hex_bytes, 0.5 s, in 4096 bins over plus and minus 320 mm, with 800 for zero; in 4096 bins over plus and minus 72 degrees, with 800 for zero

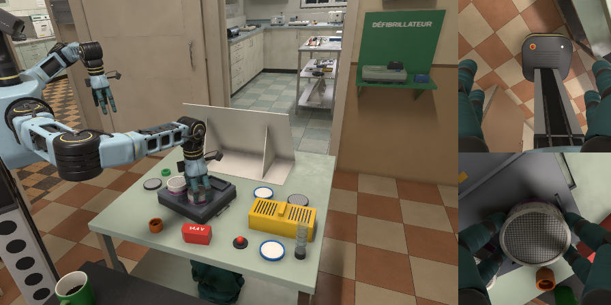R -128 555 776, 0 100 -1, 38 -1 -93, 53, tips 19 -34 130, 19 35 131, -19 35 131, -19 -34 131. L -535 384 1175, 0 100 0, 58 0 -82, 112, tips 19 66 131, 19 -66 131, -19 -66 131, -19 66 131. Base. Camera 632, -2 47 88, 100 5 0

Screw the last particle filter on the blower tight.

8018027FD80A8078045858007848078008A780D80089B80D80075580D802800801800800800000800800800800800800800800800800800800800800800
